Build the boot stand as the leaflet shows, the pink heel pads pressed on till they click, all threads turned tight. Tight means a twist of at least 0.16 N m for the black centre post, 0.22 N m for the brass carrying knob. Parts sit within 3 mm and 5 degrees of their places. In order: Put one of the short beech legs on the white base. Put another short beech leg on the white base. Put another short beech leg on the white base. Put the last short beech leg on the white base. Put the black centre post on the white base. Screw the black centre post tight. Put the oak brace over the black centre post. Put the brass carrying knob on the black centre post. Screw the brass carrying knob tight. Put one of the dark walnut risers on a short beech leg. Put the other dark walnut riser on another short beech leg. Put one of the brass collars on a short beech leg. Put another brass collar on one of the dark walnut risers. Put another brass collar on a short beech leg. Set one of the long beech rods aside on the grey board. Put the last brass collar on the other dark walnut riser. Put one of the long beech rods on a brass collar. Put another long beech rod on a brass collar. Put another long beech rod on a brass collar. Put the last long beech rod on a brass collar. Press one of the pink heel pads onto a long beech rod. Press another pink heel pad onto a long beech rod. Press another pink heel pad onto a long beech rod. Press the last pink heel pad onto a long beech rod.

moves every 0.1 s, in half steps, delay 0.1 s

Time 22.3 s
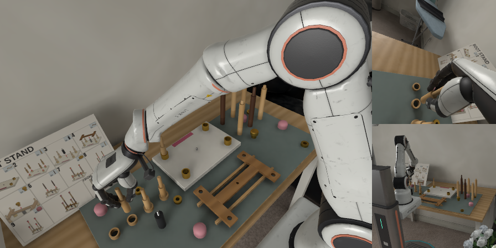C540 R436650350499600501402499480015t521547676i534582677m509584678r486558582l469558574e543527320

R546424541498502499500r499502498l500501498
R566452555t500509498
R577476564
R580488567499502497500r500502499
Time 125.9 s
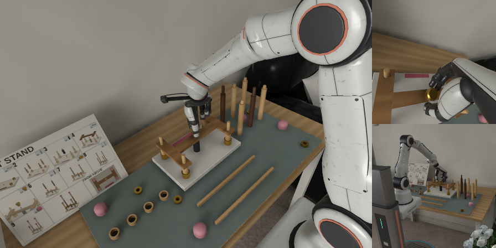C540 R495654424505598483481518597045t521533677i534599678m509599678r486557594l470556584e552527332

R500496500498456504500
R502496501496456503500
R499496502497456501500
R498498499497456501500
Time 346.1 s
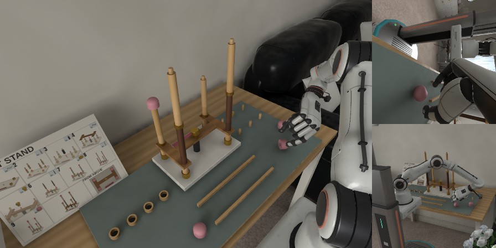C540 R592675426432573497504500400038t521526676i521607678m509562605r486557594l469556584e600569378

R497522496503502499500
R497534496
R498538499
R498534499
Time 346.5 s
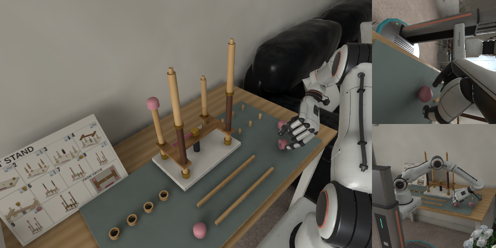C540 R591682426432573499503501400038t521526676i521607678m509562605r486557594l469556584e600573379

R501524498
R501512498
hold
hold
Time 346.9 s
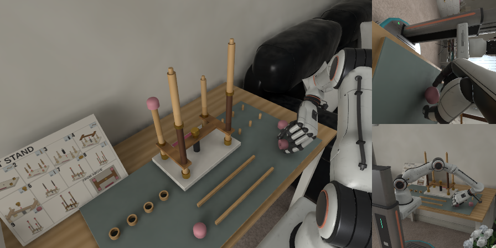C540 R592685426432573499503501400038t521526676i521607678m509562605r486557594l469556584e601575380

hold
Rt500503500i500497500
Rt500505500i500495500
Ri500495500
Rt500504500i500495500
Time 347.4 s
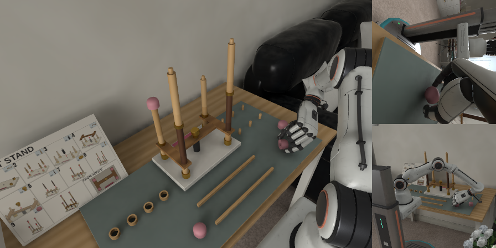C540 R592685426432573499503501400034t521528676i521604678m509562605r486557594l469556584e601575380

Rt500504500i500495500
Ri500495500
Rt500503500i500495500
Rt500503500i500494500
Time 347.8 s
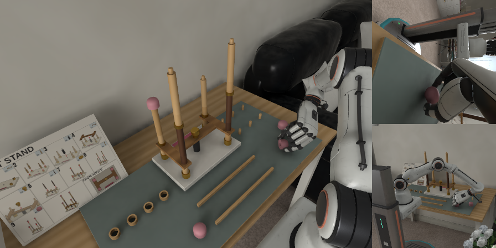C540 R592685426432573499503501400026t521533676i521598678m509562605r486557594l469556584e601575380

Rt500503500i500494500
Rt500499500i500498499
Rt501506499i501493498m499500499r500501499l501500499
Rt501513497i502487496m500500496r500500496l501501496
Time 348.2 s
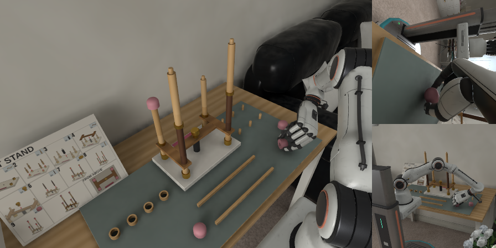C540 R592685426432573499503501400024t521533677i522594678m509562605r486557594l469556584e601575380

R499496497t501519496i502484496m500500495r500500496
R499484497m500500495r500500496l501501496
R499472497m500500495r500500496l501501497
R499458497i502484496m500500496r500500496l501501497
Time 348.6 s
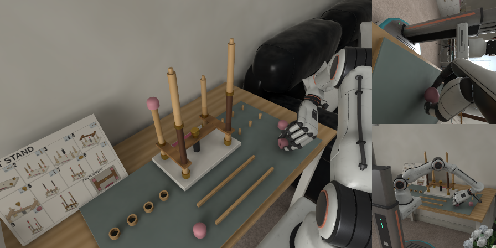C540 R592683426432573499503501400021t521536676i522594678m509562599r486557589l470557580e600573379

R498450499m500500496r500501496l500501497
R498456499m500500496r500501496l500500497
R499468497m500500496r499501496l500501497
R499484497m500500496r499501496l500501497
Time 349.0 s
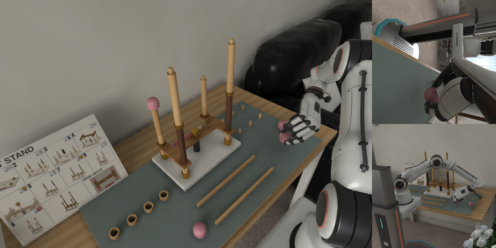C540 R591674426432574499503502400021t521536676i522594678m509562594r487558584l470558576e599567377

hold
Rm500502498r500502498l500501498
hold
R502496501
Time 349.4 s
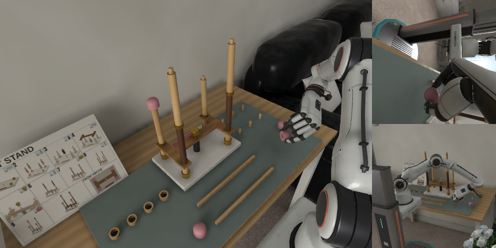C540 R591673426432573499503501400021t521536676i522594678m509563590r486559580l469559573e599567377

R512486507507496499500m500500499r499502499
R525478513515490497500
R536466521523484494500
R544460528528480494500
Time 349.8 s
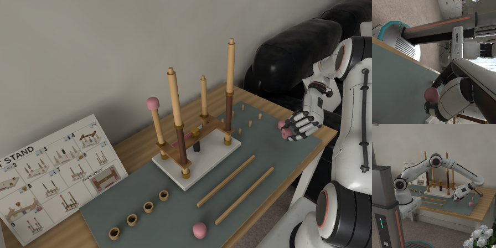C540 R595670429433574501508509401022t521536676i522594678m509564589r485561579l469560572e599564375

R549452531529478493500
R548452530530478491500
R549448531530478491500
R550446529528478490500
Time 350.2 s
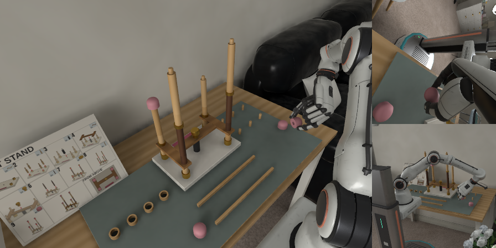C540 R605661435436576506523527407021t521536676i522594678m509564589r485561579l469560572e599559372

R551442527527476487500
R549438526527476487500
R549434526525476486500
R549432526524476485500
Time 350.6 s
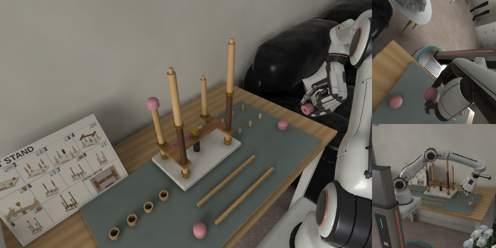C540 R618647443441580511544544422021t521536676i522594678m509564589r485561579l469560572e598551365

R547432523524476485500
R543432521524474485500
R524438519522472489500
R502448522521472495500
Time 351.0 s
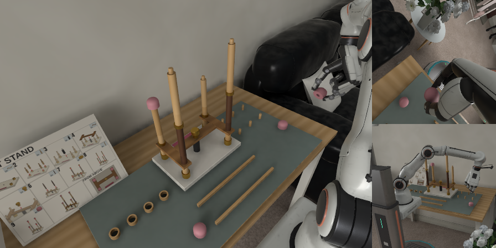C540 R628633449446583514563551442021t521536676i522594678m509564589r485561579l469560572e597545360

R480460521518470500500
R466468521517468502500
R459472521516468504500
R457470520518468505500
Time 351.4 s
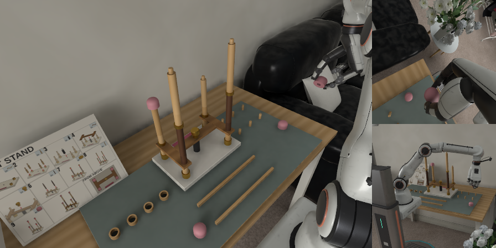C540 R624624454443581511574557466021t521536676i522594678m509564589r485561579l469560572e594542357

R457470518518468505500
R458470516518468505500
R457470518518468505500
R457468518517468502500
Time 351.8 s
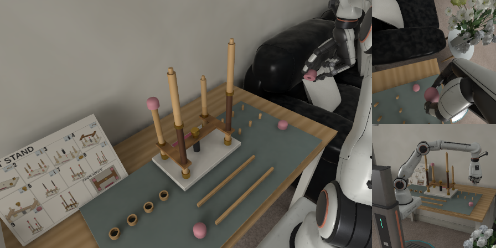C540 R614618458438578506578563493021t521536676i522594678m509564589r485561579l469560572e591538354

R456468515517468502500
R457468513519468503500
R457468513520468501500
R457466513519468499500
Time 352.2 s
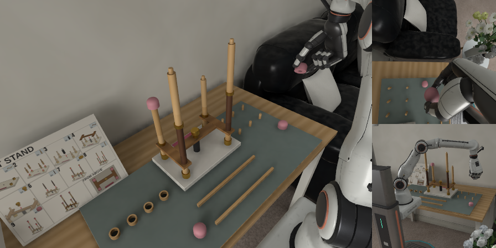C540 R605612461436577499575563521021t521536676i522594678m509564589r485561579l469560572e588536351

R458466511519468499500
R459466510521470500500
R459466510521470500500
R457466509520470497500
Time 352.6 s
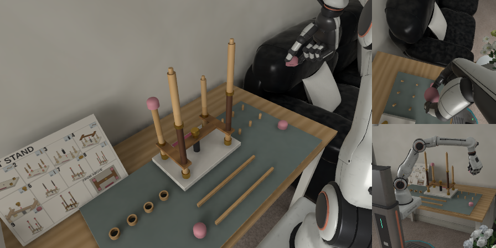C540 R596605464437578495568558544021t521536676i522594678m509564589r485561579l469560572e586533348

R452468509521470500500
R444472507520468501500
R430484504518468505500
R414494500516468508500
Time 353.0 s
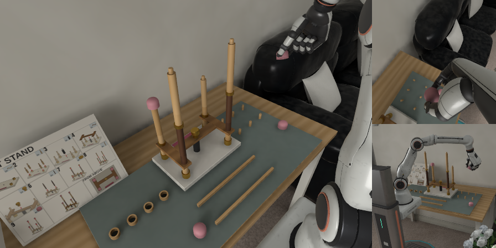C540 R584599466440580491553548570021t521536676i522594678m509564589r485561579l469560572e582531344

R406502498514470512500
R402502498515470515500
R401502495515470515500
R400502492518470514500
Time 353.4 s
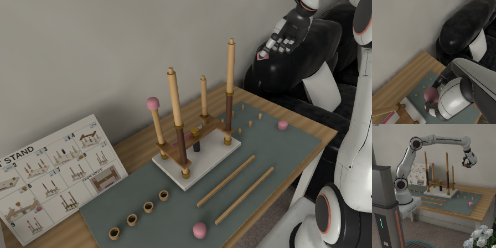C540 R563599466437576484530543585021t521536676i522594678m509564589r485561579l469560572e579530344

R399500489519470515500
R400500488519470515500
R401498486519472515500
R397498484521474516500
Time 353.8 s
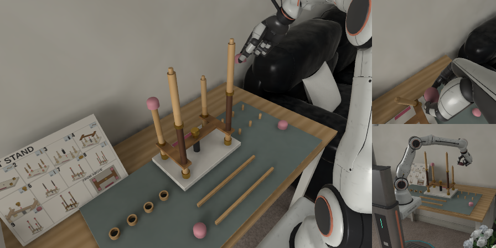C540 R541599464435573478504532595021t521536676i522594678m509564589r485561579l469560572e575529343

R398498482524476515500
R400498479524476515500
R407502478524480515500
R422510481520484513500
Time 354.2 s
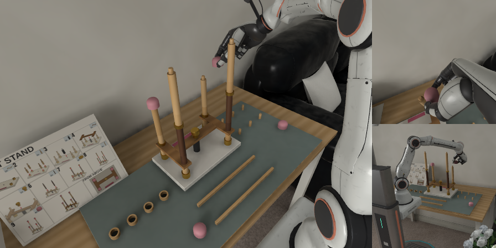C540 R518599461432570478483514597021t521536676i522594678m509564589r485561579l469560572e571529341

R450520487513490509500
R479528493506496506500
R495520497
R499506497
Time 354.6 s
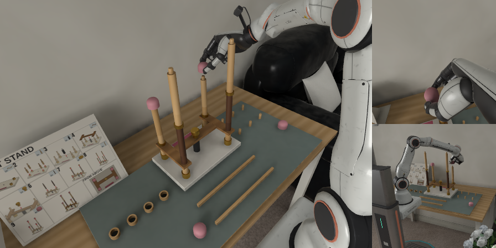C540 R509604459431569479476505597021t521536676i522594678m509564589r485561579l469560572e570529342

hold
hold
R500508496
R500516496498500499500
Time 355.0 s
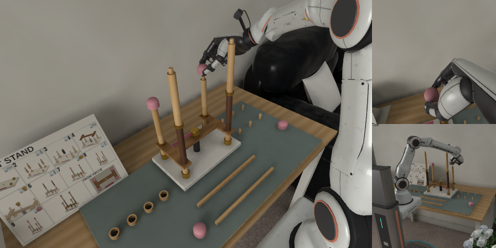C540 R509604459430569479476505597021t521536676i522594678m509564589r485561579l469560572e570529342

R499518497
R501514498
R501512498
R501510498
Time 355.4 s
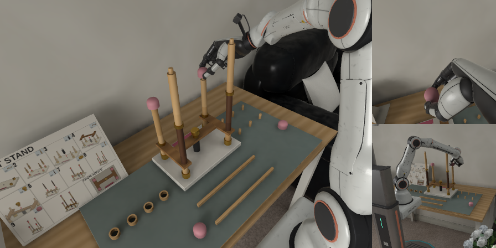C540 R509608459431569479476506597021t521536676i522593678m509564589r485561579l469560572e570530344

R500516496
R500522496
R499518497
hold
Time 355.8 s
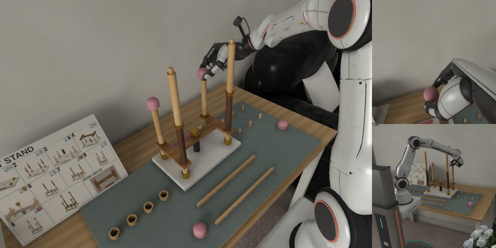C540 R509611459431569479476506597021t522536676i522593678m509564589r485561579l469560572e570530345

hold
R502496496
R502496496
R501488498
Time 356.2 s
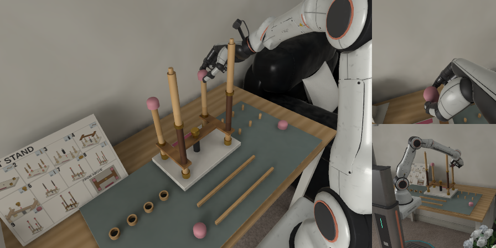C540 R509612459431569479476506597021t522536676i522593678m509564589r485561579l469560572e570530345

R501478498
R501474498
R501478498
hold
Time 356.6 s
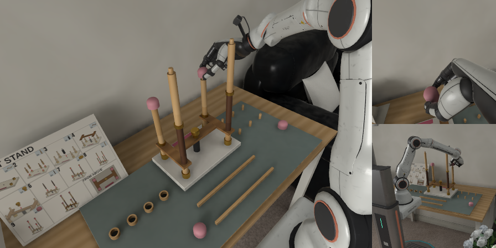C540 R509608459431569479476506597021t522536676i522593678m509564589r485561579l469560572e570530343

R499494497
hold
hold
hold
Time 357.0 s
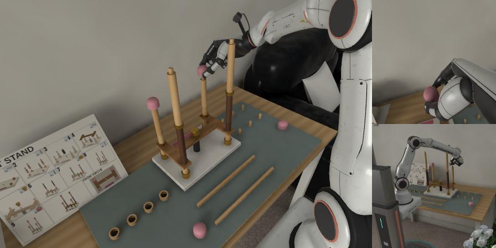C540 R509607459431569479476506597021t522536676i522593678m509564589r485561579l469560572e570529343

hold
hold
R504506497502500508500
R504512500502500517500
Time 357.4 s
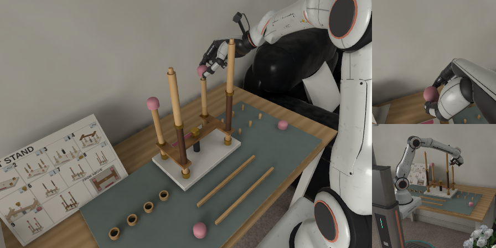C540 R509607459430568479476505597021t522536676i522593678m509564589r485561579l469560572e570530343

R504514500501500514500
R503512499501500507500
R502510496
R499512497
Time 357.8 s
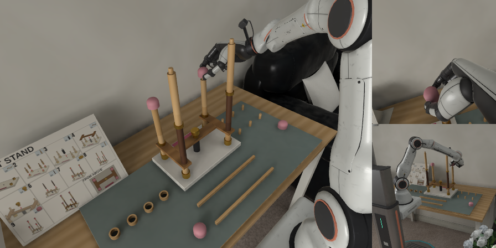C540 R509610459425563479475502597021t521536676i522593678m509564589r485561579l469560572e571531346

R499516497
R499516497
R502508496
hold
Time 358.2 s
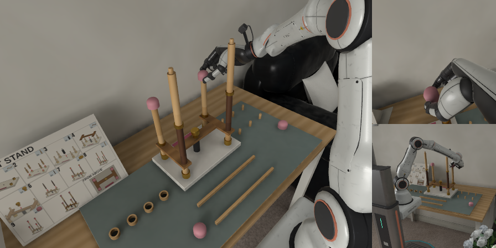C540 R509613459425562479475503597021t522536676i522593678m509564589r485561579l469560572e571531347

hold
hold
R498500499500498500500t501512497i502489497
Rt500504499i500496499
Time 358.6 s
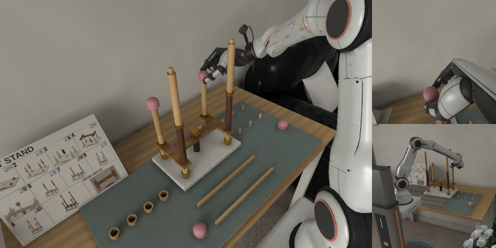C540 R509613459425562479475502597021t522536676i522593678m509564589r485561579l469560572e571532347

R501500498500496500500t500499500i500501500
R501500498500496500500t500499500i500501500
R501500498500496500500t500498500i500502500
R499496497500496500500t500498500i500502500
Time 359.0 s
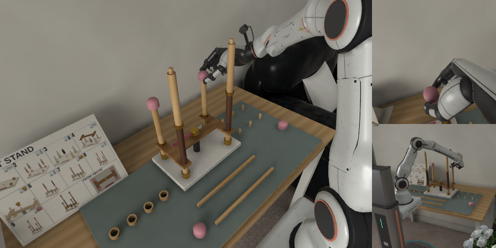C540 R509613459425563477473502596024t522534676i522595678m509564589r485561579l469560572e571532348

R501482498t500494500i500507500m500499503r500499502l500499502
R501468498t500490500i500512500m500499508l500500504
R501450498t500493500m500497510r500497508l500498504
R499436497m500499510r500498506l501497508
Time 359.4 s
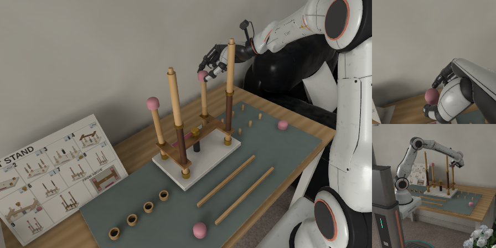C540 R509609459426563476471503596036t522527676i522604678m509562594r486560582l468559575e571532348

R499418497m499500508r500499504l501498505
R501412498i500501500r500500503l500500504
R501406498m500501503r500500503l501500502
R501410498r500500503l501500502
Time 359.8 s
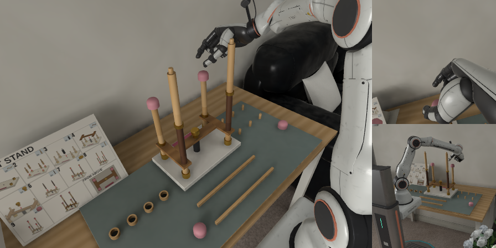C540 R509591459426563476472502596039t522525676i522608678m509562604r486558588l469557581e571529343

R499420497m500500501r500500503l501500502
R499432497r500500503l501499502
R501448498
R501464498r500499502
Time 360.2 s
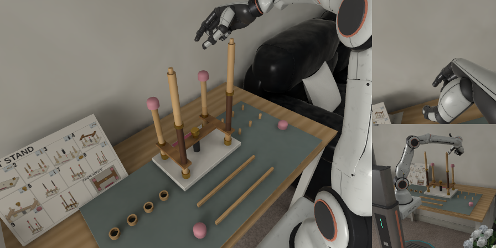C540 R509574459426563476472502596039t522525676i522608678m509562605r486558593l470556584e571528340

R501484498
R499492497
hold
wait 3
Rt500498501i500502501m500500501
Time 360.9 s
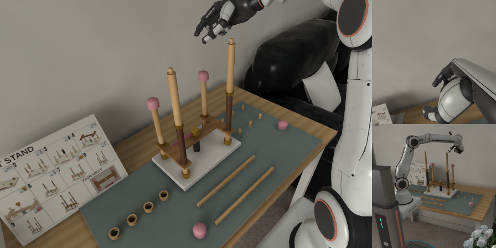C540 R509572459426562476471502596039t522525676i522608678m509562605r486557594l470556585e571528340

Rt499490502i502512502m499501516
Rt500476502i506526502m498513544
Rt500469500i509529500m499553565
Rt501474498i508525498m501582552
Rt500483497i506514497m502570524
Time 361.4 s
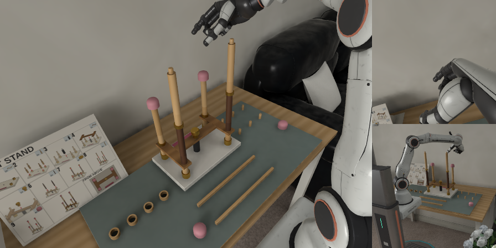C540 R509572459426562476471502596099t521496678i529638680m507594667r486557594l470556585e571528340

Ri503507498m502533502
Rm501511499
hold
Rt500506501i500498500m500497500
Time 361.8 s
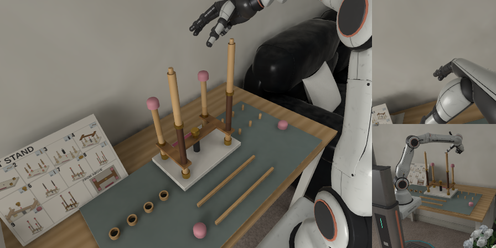C540 R509572459426562476471502596136t521485675i533649677m509647678r486557594l470556585e571528340

R501498498502500496500t500512501i500492501m500489500
R499498497504498493500t500516501i500487501m500488500
R497504496504498488500t500513500i500487500m500488500
R497512496506498485500t500512500i500489500m500488500
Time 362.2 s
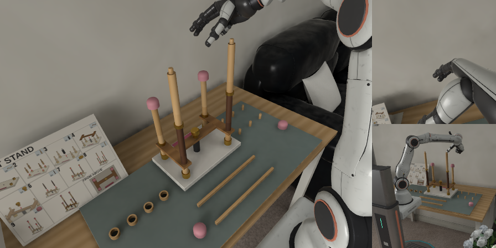C540 R509572459427565477471502596121t522497677i533640678m509638678r486557594l470556585e571528340

R498516495509498482500t500513500i500489500m500488500
R498516495510498481500t500514500i500488500m500488500
R496516495508496481500t500512500i500489500m500488500
R497518496508496481500t500510500i500489500m500488500
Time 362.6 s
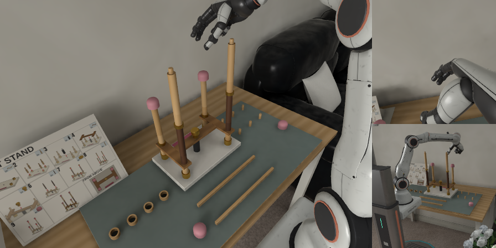C540 R509576459436574479470500595089t522513677i533623678m509623678r486557594l470556585e570527338

R497518496508498481500t500509500i500488500m500488500
R496516495508498481500t500501500i501494500m500499500
R496516495508498481500t500502500i500499500m500498500r500500499l500500499
R496516495508498481500t500498500i500499500m500499500r500501500l501500500
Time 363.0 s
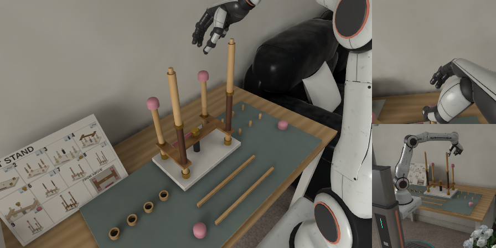C540 R508581459448584482468500595065t522524677i533610678m509610678r486557594l470556585e568527337

R497516496508498481500t500503500i500495500m500495500
R497518496509498480500t500502500i500498500m500499500r500500501
R497518496509498480500t500510499i500496499m500496499r500500498l500500498
R496518495508498481500t500502500i500498500m500498500r500499500l499500500
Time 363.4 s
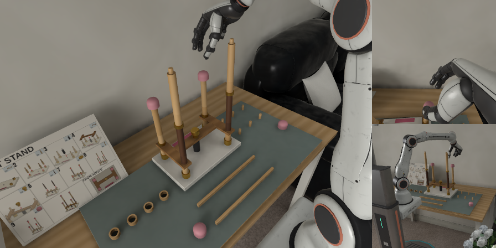C540 R508586459463592487466499594061t522525677i534607678m509608678r486557594l470556584e566526335

R496518495508498481500t500504500i500496500m500497500r500500499l500500499
R496518495508496481500t500498500i500500501m500500501r500500501l500500501
R496518495508496481500i500501500
R497518496508498481500
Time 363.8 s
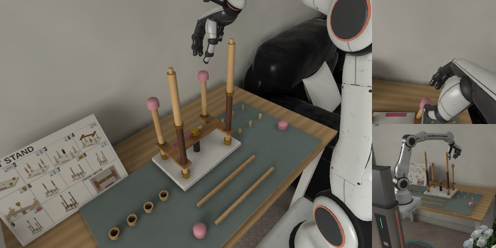C540 R508591458476597492464499593055t522529676i534605678m509605678r486557593l469556584e564526334

R496518495508498481500
R496518495508498481500
R496518495508498481500
R497518496508498481500
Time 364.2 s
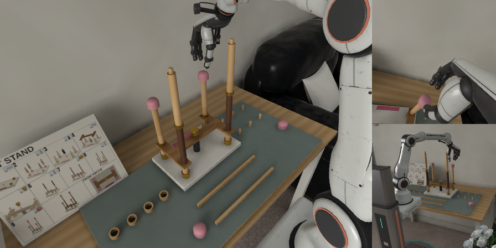C540 R507595458489599496463500593057t522528676i534606678m509606678r486557593l469556584e563526333

R499516497506498485500
R499512497505498491500
R499508497
hold
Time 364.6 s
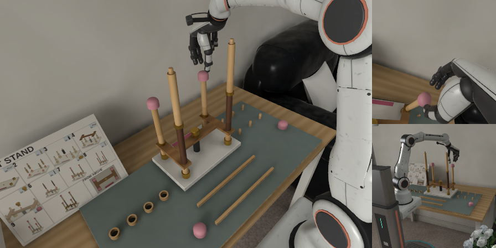C540 R507599458499600500461500592057t522528676i534606678m509606678r486557593l469556584e561526332

hold
hold
R502508496
R504520497
